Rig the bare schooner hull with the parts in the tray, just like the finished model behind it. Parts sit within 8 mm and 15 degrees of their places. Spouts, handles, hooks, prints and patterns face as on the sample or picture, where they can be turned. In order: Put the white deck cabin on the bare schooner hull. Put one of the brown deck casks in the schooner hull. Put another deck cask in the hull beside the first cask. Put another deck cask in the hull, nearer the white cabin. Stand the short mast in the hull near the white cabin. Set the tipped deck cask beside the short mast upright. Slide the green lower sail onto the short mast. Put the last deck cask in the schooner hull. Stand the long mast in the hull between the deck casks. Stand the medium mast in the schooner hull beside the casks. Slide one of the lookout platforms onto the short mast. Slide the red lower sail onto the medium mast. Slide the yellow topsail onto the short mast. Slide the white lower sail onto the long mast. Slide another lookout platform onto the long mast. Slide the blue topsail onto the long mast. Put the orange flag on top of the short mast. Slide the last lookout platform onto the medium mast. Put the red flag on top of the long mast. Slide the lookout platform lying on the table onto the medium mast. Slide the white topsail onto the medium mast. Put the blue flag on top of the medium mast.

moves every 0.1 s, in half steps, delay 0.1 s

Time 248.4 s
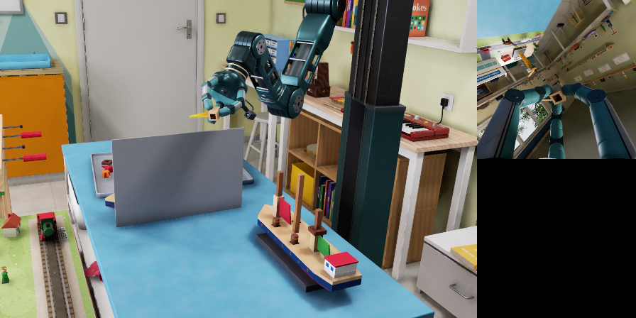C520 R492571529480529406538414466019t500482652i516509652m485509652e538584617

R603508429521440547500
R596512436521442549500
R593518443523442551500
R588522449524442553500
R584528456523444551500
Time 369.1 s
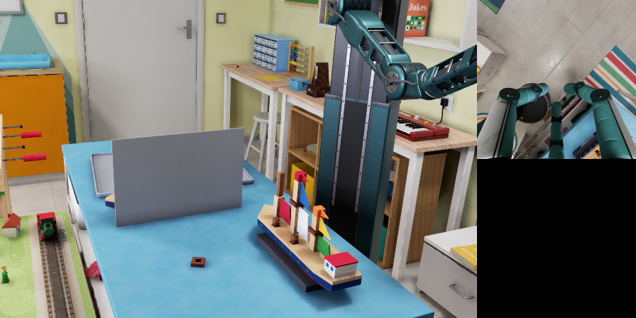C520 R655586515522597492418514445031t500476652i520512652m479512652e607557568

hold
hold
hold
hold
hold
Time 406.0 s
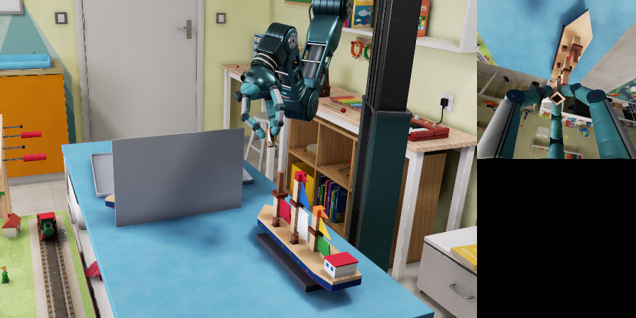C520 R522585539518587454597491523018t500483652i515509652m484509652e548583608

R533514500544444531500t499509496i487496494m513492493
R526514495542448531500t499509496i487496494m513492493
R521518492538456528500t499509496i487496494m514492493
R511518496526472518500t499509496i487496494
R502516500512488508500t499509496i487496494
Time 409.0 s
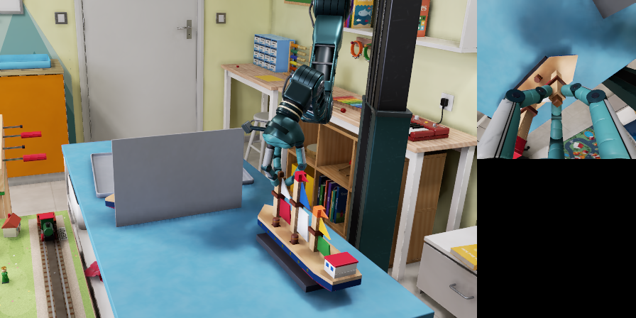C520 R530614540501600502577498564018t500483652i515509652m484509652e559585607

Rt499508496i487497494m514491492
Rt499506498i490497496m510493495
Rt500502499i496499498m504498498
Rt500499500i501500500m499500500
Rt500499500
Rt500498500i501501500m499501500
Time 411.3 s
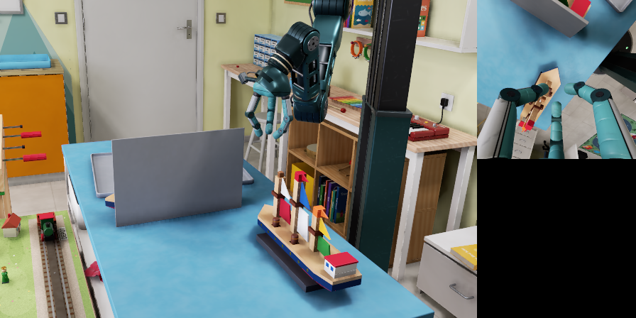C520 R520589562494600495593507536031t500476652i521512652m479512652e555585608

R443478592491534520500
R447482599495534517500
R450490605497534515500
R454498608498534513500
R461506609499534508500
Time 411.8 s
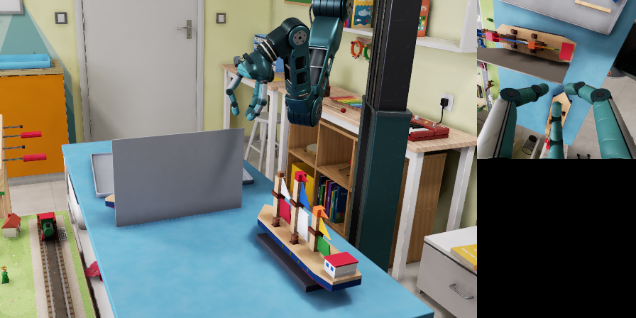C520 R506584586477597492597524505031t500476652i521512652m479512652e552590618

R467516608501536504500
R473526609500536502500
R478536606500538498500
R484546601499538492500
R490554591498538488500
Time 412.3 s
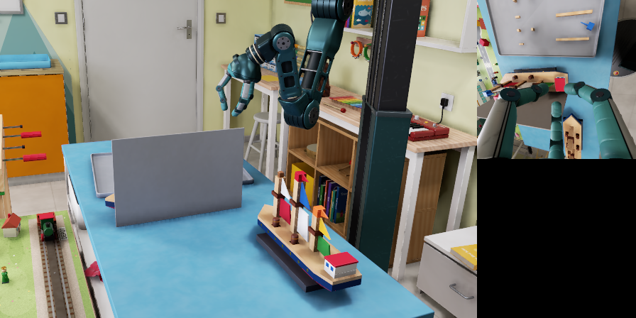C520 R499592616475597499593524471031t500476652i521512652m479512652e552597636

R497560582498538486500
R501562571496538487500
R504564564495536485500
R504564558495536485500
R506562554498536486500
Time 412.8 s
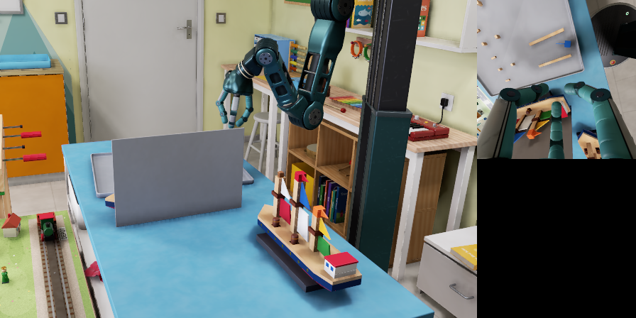C520 R499606634487599501582511444031t500476652i521512652m479512652e557600646

R507562550498538486500
R508562545498538488500
R510562543498538490500
R509564541498538490500
R505570538499538494500
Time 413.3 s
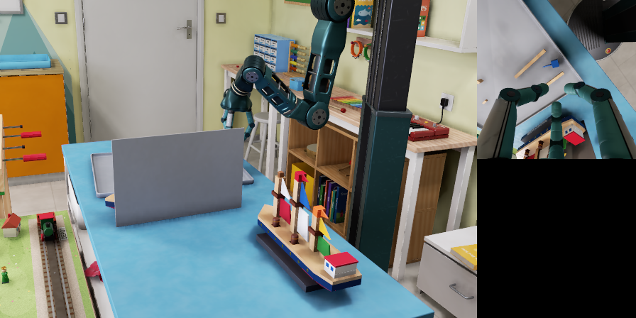C520 R501622646498600500559501419031t500476652i521512652m479512652e563601652

R500576533500534498500
R500568522500524500500
R500552510
R500528502500504502500
R500510500
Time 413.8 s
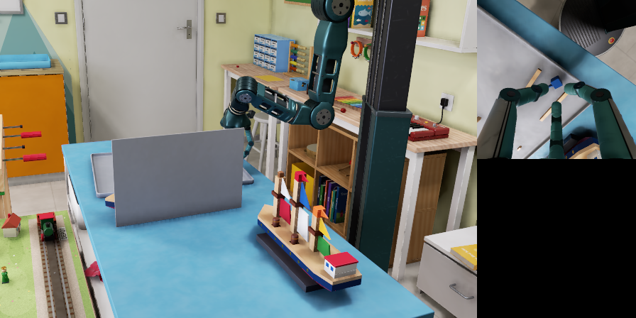C520 R502639652501600500541499409031t500476652i521512652m479512652e568602655

R500500500500500500500
R500500500
R500502500
R498514500500498500500
R498528500502496500500
R498536500
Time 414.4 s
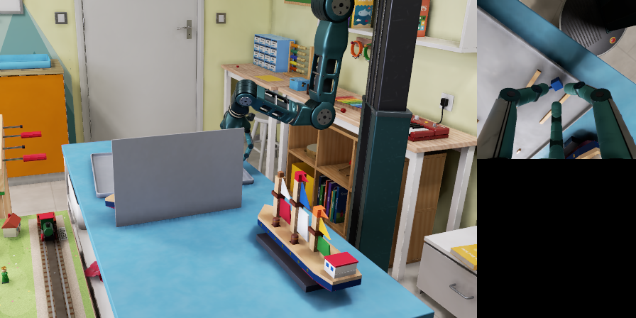C520 R502641652500600500541500409031t500476652i521512652m479512652e569602655

R500534500500498500500
R500528500
R500518500
R500508500
hold
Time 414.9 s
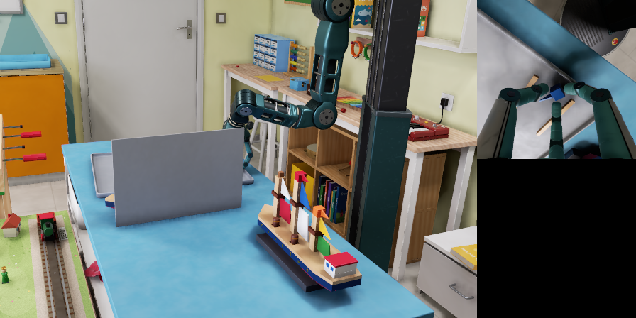C520 R502648652501600500542500409031t500476652i521512652m479512652e571602656

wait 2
Rt500504500i496498500m504498500
hold
Rt500504500i496498500m504498500
Rt500504500i496498500m504497500
Rt500504500i496498500m504497500
Rt500501500i497499499m503498499
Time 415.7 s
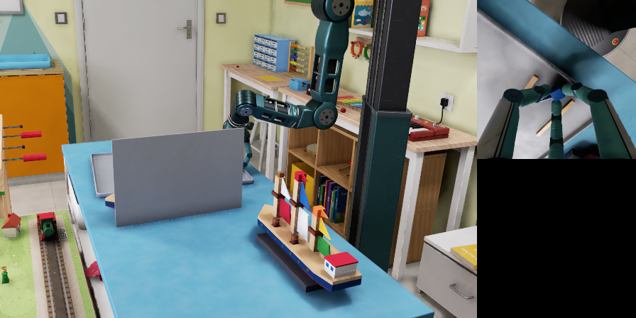C520 R502648652500600500542500409022t500481652i517510653m483510653e571602656

Rt500505498i492496496m508495496
Rt500509495i488493493m513493492
R500494500t500511495i487493493m513492492
R500480500i490494494
R500456498500496500500t500510495i499499500m512492493
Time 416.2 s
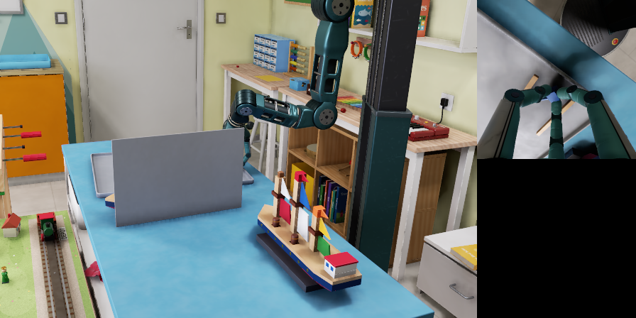C520 R502647652500600500542500409013t500481652i507504648m485509652e571602656

R501432492500488500500i503501502m512492493
R501422482500478500500i503502502m511491493
R501424471500468500500i501500501m511491493
R503428463502462500500i495497496m510491493
R506430456502460498500m510491494
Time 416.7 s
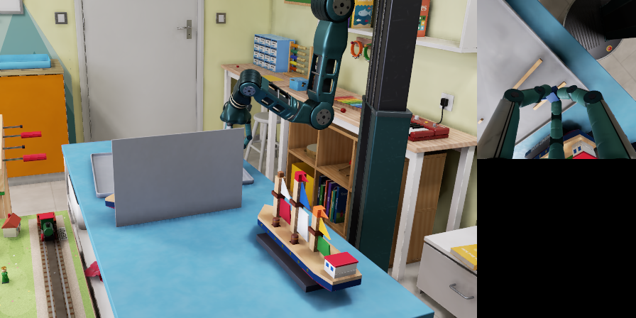C520 R502630647500600500558500418014t500481652i509505649m485508651e568602655

R508434454500460500500i496498497m510491494
R502438455499462504500i498499499m510491494
R498440456501462508500i499499500m510490494
R493440452502462510500m510490494
R491442451502464512500m510490494
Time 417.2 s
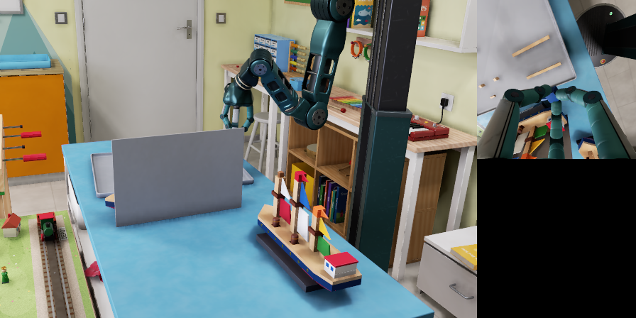C520 R502613636496600502582504443012t500481652i507504648m485509651e562601650

R489440449501464514500t500511495m510490494
R490438445503464516500i498498499m510490494
R493438440503464516500i499498499m510490494
R496438432503464516500i499498499m510490494
R497440425502464514500i499498499m510489494
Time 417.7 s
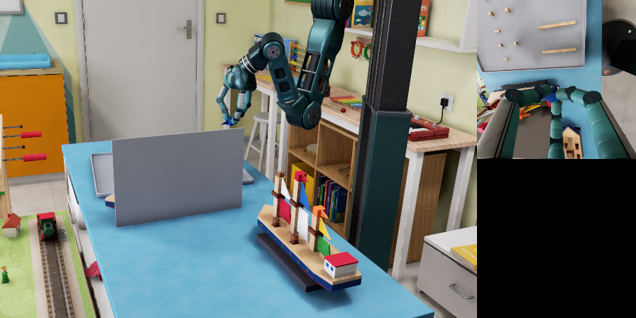C520 R500597621482598501595517473012t500481652i507504648m485509652e555599642

R501442416502462512500i499498500m510489494
R506446411500462510500i499498500m510489494
R515450404499462508500i499498499m510489493
R520458399501462504500i499498499m510489494
R528468395502464500500i499498499m510489494
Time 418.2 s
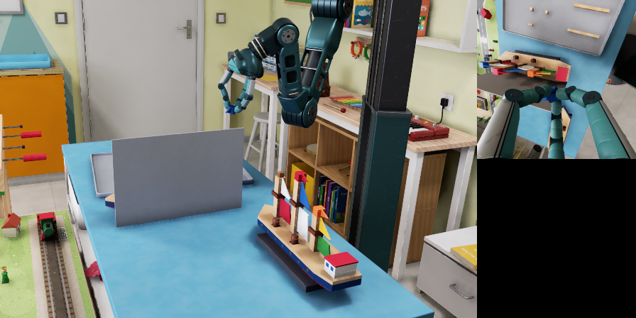C520 R502582596474596494596527509012t500482652i507504648m485509652e549592623

R532478395502464498500i500498499m510489493
R538486396501462494500i500498499m510489493
R543494401502462489500i500498499m510489493
R548502406506464487500i500498500m510489494
R549508412510466486500i500498500m510489494
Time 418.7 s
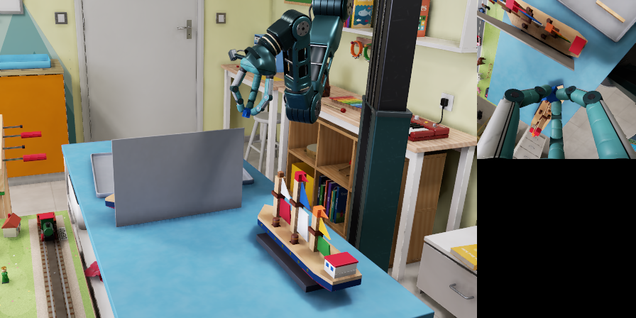C520 R512579569483598490589520541013t500482652i507504648m485509652e551585610

R551512422511466484500i500498500m509489494
R550516430513466483500i500498499m510489493
R549520434513466483500i500498499m510489493
R544524437514468487500i500498499m510489493
R537532436510466490500i500498500m509489494
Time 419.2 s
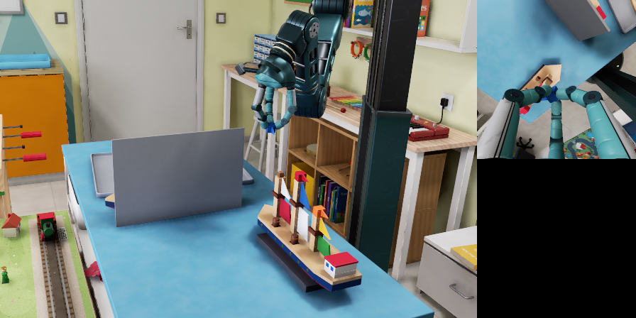C520 R524583552497600499576503565013t500482652i507504648m485509652e552580602

R530542432505466495500i500498500m509489494
R520548443500472498500i500498500m509489494
R510548468498484500500i500498500m509489494
R502536489496494501500i500498500m509489494
R500518498498498500500i500498499m509489494
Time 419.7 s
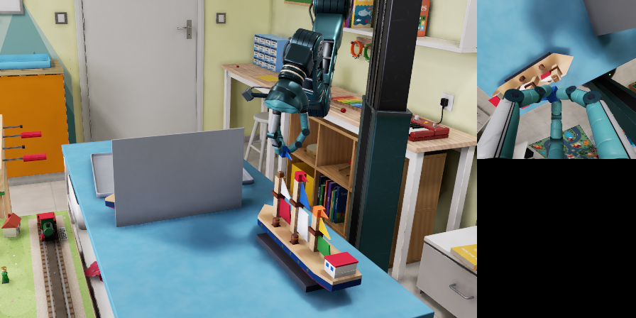C520 R530595539499600503560498580013t500482652i508504649m485509652e555579601

R498504500i500498499m509489494
Ri500498499m509488494
Ri500498500m509488494
R497506505493500497500i501498500m509488494
R496516511483500495500i501498500m509488494
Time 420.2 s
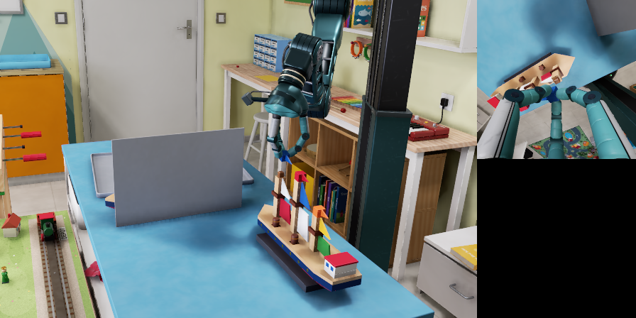C520 R530596539499600502559498580013t500482652i507504648m485509652e555579601

R493526518477500494500i500498500m509488494
R493528518474500492500i500498500m509488494
R494522513479500494500i500498500m509488494
Ri500498499m509488494
Ri500498499m509488494
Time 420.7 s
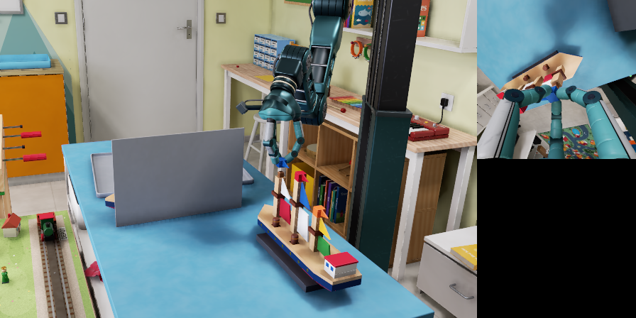C520 R528601542505599484560510580013t500482652i508504649m485509652e555588612

Ri500498499m509488494
Ri501498500m508488494
R500504502t500511494i501498500m508488494
R500512502i501498500m508488494
R502518502i501498500m509488494
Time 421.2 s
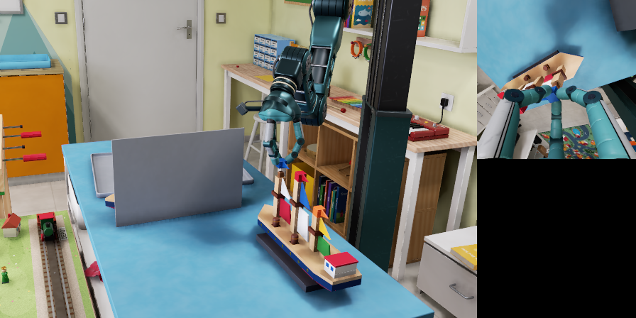C520 R528602542505599484560510580013t500482651i508504648m484509652e555589614

R502516500i500498500m509488494
R500514500i500498500m509488494
R500512500i500497499m509488493
R500510500t500510496i500497499m509488494
Ri500498499m510488494
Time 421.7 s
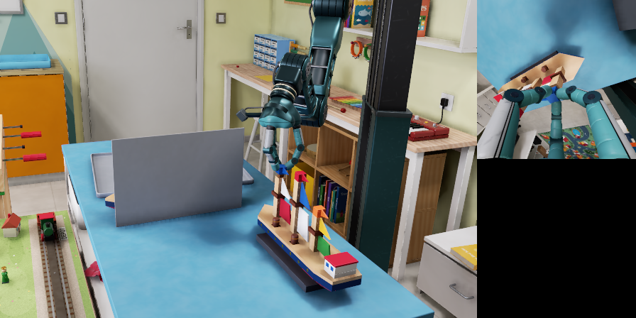C520 R529606542505599484560510580013t500483651i507504648m484509652e556590615

Ri501498499m510487493
Ri501498500m510487493
Ri501498500m510487493
R500502500i501498500m510487493
R500508500i500498500m510487493
R500512502i500498500m510487493
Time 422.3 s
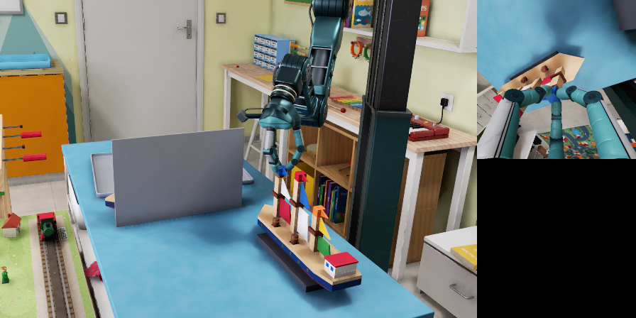C520 R529606542505599484560510580013t500483651i508505648m484509652e556590615

Ri500498500m510487493
Ri500498499m510487493
Ri500498499m509488493
Rt499510495i500498499m510488493
Rt500505498i500499500m505494497
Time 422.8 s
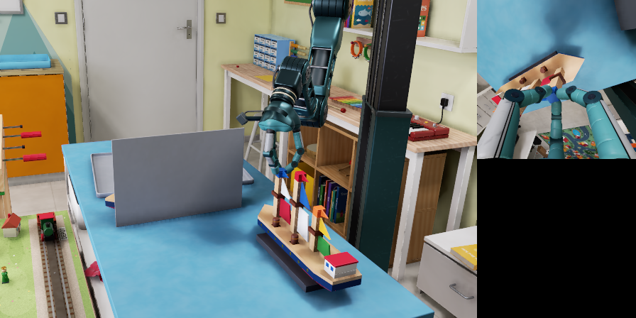C520 R529608542505599484560510580013t500482651i508504648m484509652e556590616

Rt500500501m500500501
Rt500499500i501501500m499500500
Rt500499499i502501500m499501499
Rt500498499i503502500m498501499
Rt500498500i503502501m498501500
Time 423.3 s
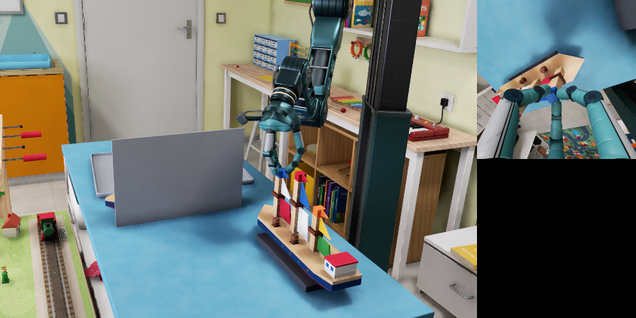C520 R529608542505599484560510580017t500480652i509505648m482510652e556590616

Rt500492500i511506502m493504500
Ri512507503
Rt500495501i511506503m496503501
hold
R500494500i504502501
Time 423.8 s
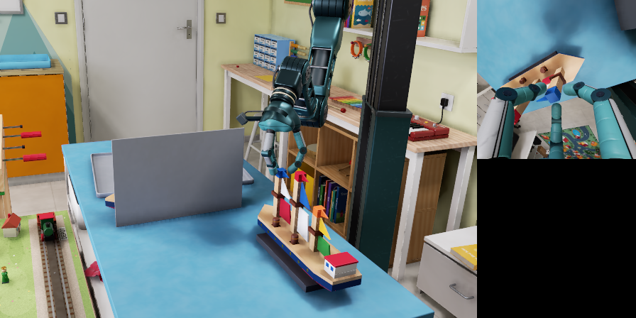C520 R529608542505599484560510580036t500472652i521512651m476514652e556590616

R500482500
R500470500
R500462500
R500468500
R500482500
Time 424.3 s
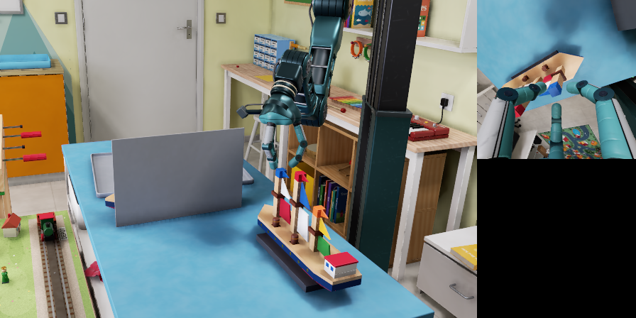C520 R529603542505599484560510580039t500472653i524514652m476514653e556589614

R500496500
hold
hold
R500480502t500495500i505503501m495503500
R503458504t500489500i510506501m491505500
R506432509498500500500t500485500i513508501m487508500
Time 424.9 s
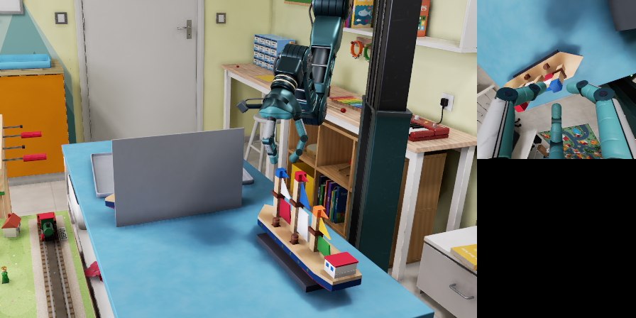C520 R529599542505599484560510580042t500471653i525515652m475515653e555587612

R511416516496500503500t500483500i515509500m485509500
R516406521496500503500t500488500
R518414523496500503500
R514448522
R509484517
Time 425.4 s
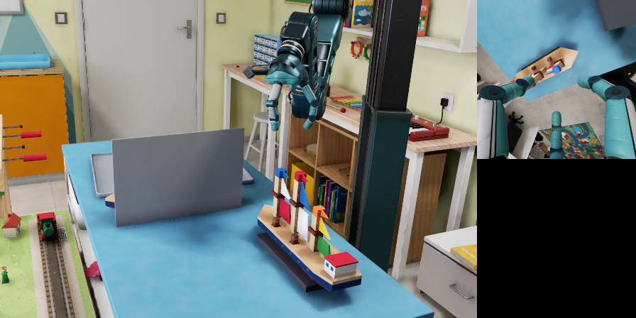C520 R532578546503598480559514579082t500450653i543525653m458524653e553581604

Rm499501500
hold
R500500500
hold
hold
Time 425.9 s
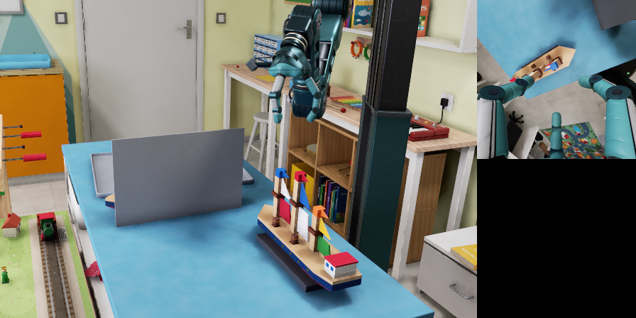C520 R533576548503598480559514579084t500450653i543525653m456525653e553580603

hold
hold
hold
hold
hold
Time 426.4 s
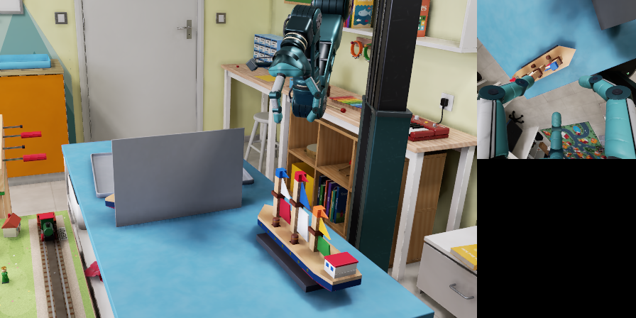C520 R533576548503598481559514579084t500450653i543525653m456525653e553580603

done
